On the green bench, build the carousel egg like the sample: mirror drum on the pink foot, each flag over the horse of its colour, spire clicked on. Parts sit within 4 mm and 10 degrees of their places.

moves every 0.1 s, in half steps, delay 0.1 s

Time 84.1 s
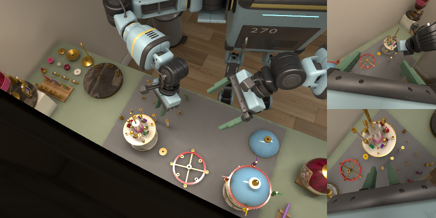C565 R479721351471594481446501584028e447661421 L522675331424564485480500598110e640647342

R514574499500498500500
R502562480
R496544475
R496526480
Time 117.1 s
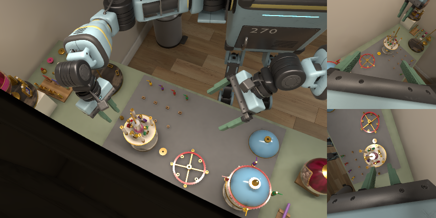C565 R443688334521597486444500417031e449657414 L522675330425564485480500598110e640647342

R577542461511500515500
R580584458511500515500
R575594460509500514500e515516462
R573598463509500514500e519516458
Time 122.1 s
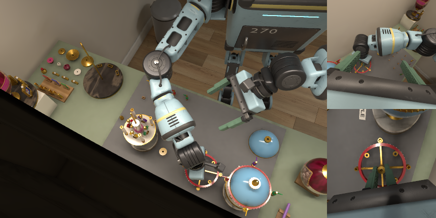C565 R515748302520598497490499400019e475677376 L522675330425564485480500598110e640647342

R454384528501528499500e449446543
R449382530501532499500e450446547
R449382530500532500500e457448545
R447384533500532500500e462452546
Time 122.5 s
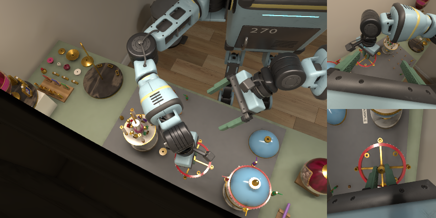C565 R506726307520598494472500404019e467668383 L522675330425564485480500598110e640647342

R445384535500534500500e467454546
R440388538501534499500e472458547
R433394540501532499500e475462547
R422408546501532499500
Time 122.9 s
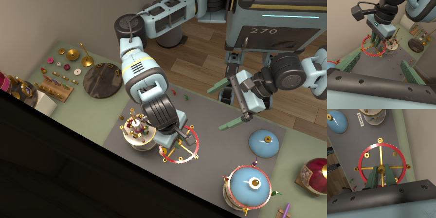C565 R494701315518598489449500414019e459659393 L522675330425564485480500598110e640647342

R413422554500532500500
R402446560500532500500
R398474564501530501500
R406498558501522501500
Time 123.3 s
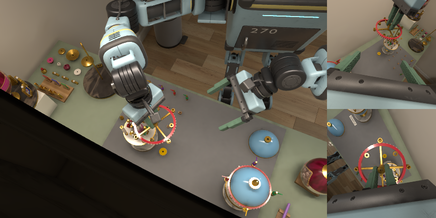C565 R472684328515598485427500431019e451656410 L522675330424564485480500598110e640647342

R421510547500514500500
R445522532500508500500e487508539
R470526519
R488516508
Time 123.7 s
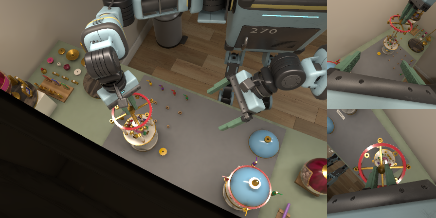C565 R457686336513598483421500438019e448658419 L522675330425564485480500598110e640647342

R497508503
hold
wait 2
R499502499
R497506497500502500500
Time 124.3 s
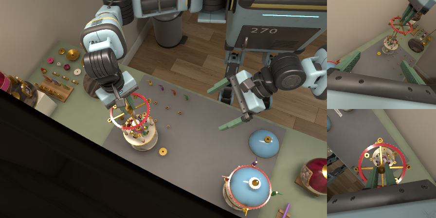C565 R456688337513598483421500438019e447658420 L522675330425564485480500598110e640647342

R499508499
R500508500
R500510500
R500510500
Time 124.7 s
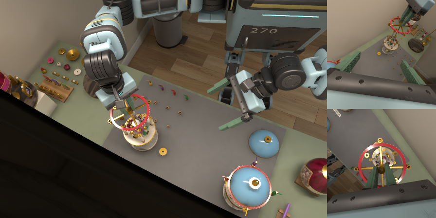C565 R456690337513598483421500439019e447659420 L522675330425564485480500598110e640647342

R500510500
R500510500
R500508500
R500508500
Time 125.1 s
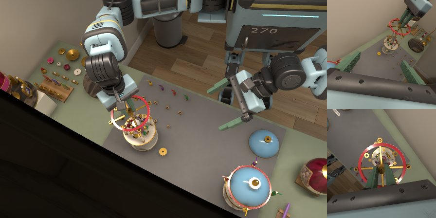C565 R456692337513598483421500439019e447660421 L522675330425564485480500598110e640647342

R500508500
R500508500
R500506500
hold
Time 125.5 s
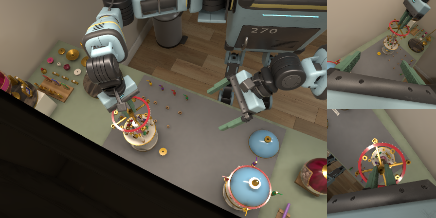C565 R456694337513598483421500439018e447660421 L522675330425564485480500598110e640647342

hold
hold
R500522500503500503500
R500546500
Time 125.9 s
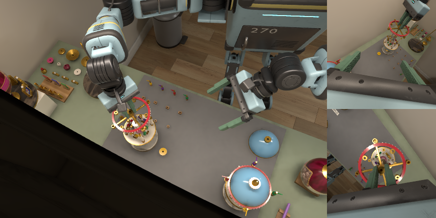C565 R456695337512598483421500439018e447660421 L522675330425564485480500598110e640647342

R499558499503500503500
R497556500
R497548500
R497536500
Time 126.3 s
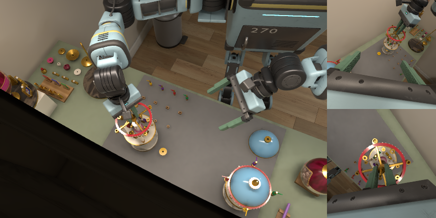C565 R456707337511598485421500439018e447663422 L522675330425564485480500598110e640647342

R499518499
hold
R499500499
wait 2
R500502500499506501500
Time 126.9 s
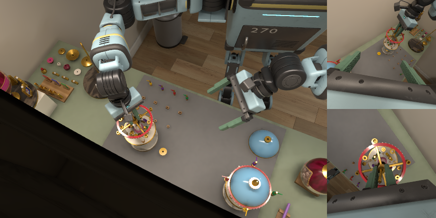C565 R456710337511598485421500439018e447664422 L522675330425564485480500598110e640647342

R500504500500514500500
R500508500500520500500
R500508500500520500500
R500508500500520500500
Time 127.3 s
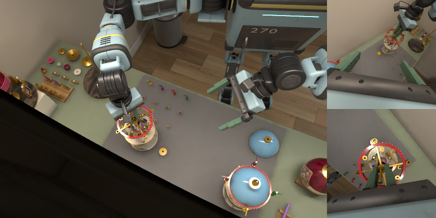C565 R456711337509598484416500446018e446665423 L522675330425564485480500598110e640647342

R500506500500518500500
R500502500500516500500
R500500500500514500500
R500498500500510500500
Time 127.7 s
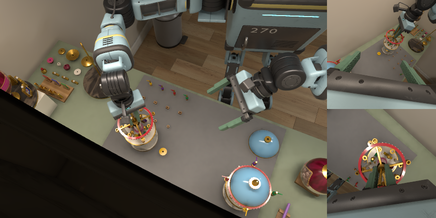C565 R456713337507598483409499458018e446665423 L522675330425564485480500598110e640647342

R500498500500508500500
R500496500500506500500
R500496500500504500500
R500494500
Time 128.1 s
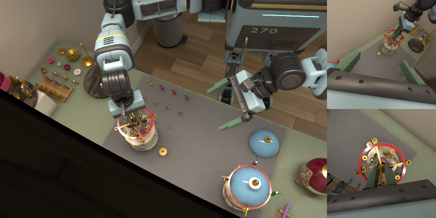C565 R456712337506598483406499465018e446665424 L522675330425564485480500598110e640647342

R500492500
R500492500
R500494500500498500500
R500496500
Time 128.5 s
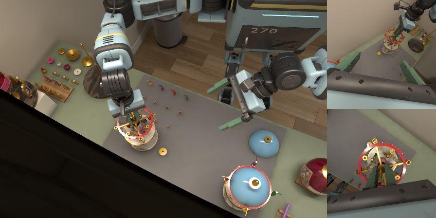C565 R456711337506598483406499465018e446665424 L522675330425564485480500598110e640647342

hold
hold
R500498500500490500500
R500498500500480500500e500492500
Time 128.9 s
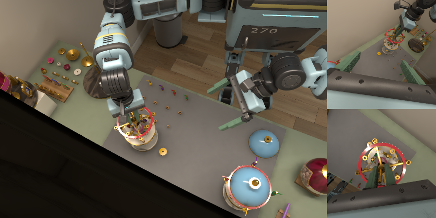C565 R456711337506598483407499465018e446665423 L522675330425564485480500598110e640647342

R500498500500472500500
R500496500500468500500
R500498500501464501500
R500500500501462501500
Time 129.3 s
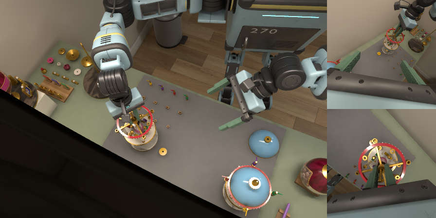C565 R456710337509598484415500447018e446664423 L522675330425564485480500598110e640647342

R500500500500462500500
R500498500499464501500
R500500500499464501500
R500500500500466500500
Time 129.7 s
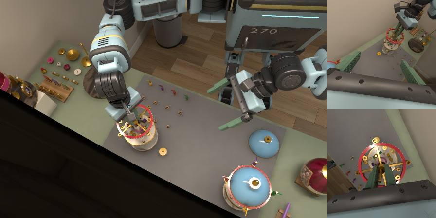C565 R456710337513598488433499425018e447664421 L522675330425564485480500598110e640647342

R500500500500470500500
R500500500500476500500
R500500500500486500500
hold
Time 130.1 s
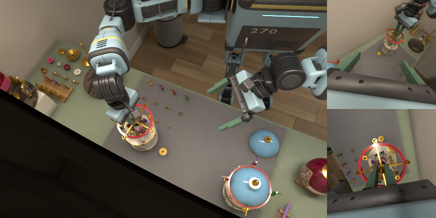C565 R456710337515598491452500412018e447664419 L522675330425564485480500598110e640647342

hold
hold
R500502500500496500500
R500504500500492500500
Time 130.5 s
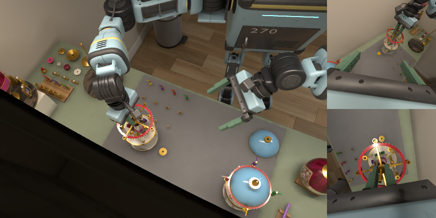C565 R456711337515598492455500411018e447664419 L522675330425564485480500598110e640647342

R500504500500494500500
R500502500500496500500
R500502500
R500502500
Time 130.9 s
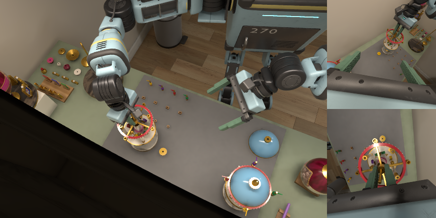C565 R456711337516598492458500409018e447664419 L522675330425564485480500598110e640647342

R500502500
R500502500
R500504500
hold
R500500500
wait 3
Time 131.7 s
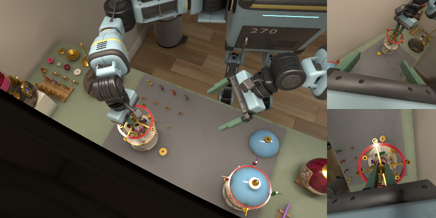C565 R456712337516598492458500409018e447665419 L522675330425564485480500598110e640647342

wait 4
R499502501500504500500
R499502501500508500500
R500502500500508500500
R500502500500508500500
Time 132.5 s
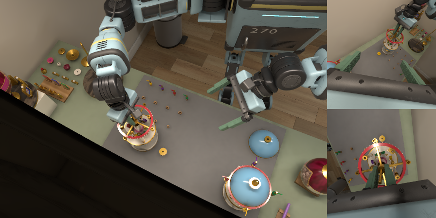C565 R456712337515598492454500411018e447665419 L522675330425564485480500598110e640647342

hold
hold
R500500500
R500498500
R500496500
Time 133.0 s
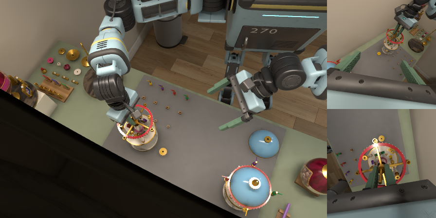C565 R456712337515598491452500412018e447665419 L522675330425564485480500598110e640647342

R500494500
R500494500
hold
hold
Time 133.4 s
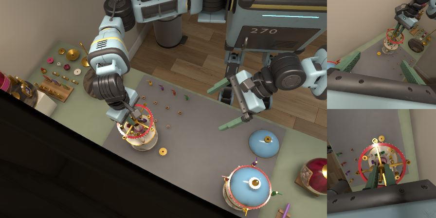C565 R456711337515598491453500412018e447664419 L522675330425564485480500598110e640647342

hold
R500500500500498500500
R500500500500496500500
R500500500500496500500
